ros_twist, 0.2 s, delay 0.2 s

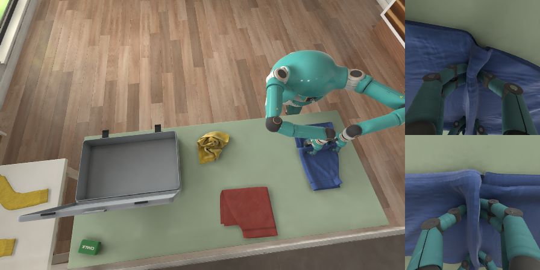R 465 4 18, 1 0 -100, -99 -15 -1, 16, tips 0 -17 144, 12 16 145, -12 15 145. L 442 154 18, 0 1 -100, 99 15 1, 13, tips 0 15 143, 12 -15 145, -12 -15 144. Base. Camera 953 -679 1269, -42 -1 -91, -3 100 0

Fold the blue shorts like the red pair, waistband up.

right_twist: {linear: {x: 0.000, y: 0.000, z: 0.000}, angular: {x: 0.00, y: 0.00, z: 0.00}}
right_gripper: {position: 0.031}
right_thumb: {thumb_x: 0.000, thumb_y: -0.016, thumb_z: 0.006}
right_index: {index_x: 0.000, index_y: 0.022, index_z: 0.005}
right_middle: {middle_x: 0.000, middle_y: 0.016, middle_z: 0.006}
left_twist: {linear: {x: 0.000, y: 0.000, z: 0.000}, angular: {x: 0.00, y: 0.00, z: 0.00}}
left_gripper: {position: 0.030}
left_thumb: {thumb_x: 0.000, thumb_y: 0.017, thumb_z: 0.000}
left_index: {index_x: 0.000, index_y: -0.021, index_z: 0.001}
left_middle: {middle_x: 0.000, middle_y: -0.022, middle_z: 0.001}
cmd_vel: {linear: {x: 0.000, y: 0.000}, angular: {z: 0.00}}
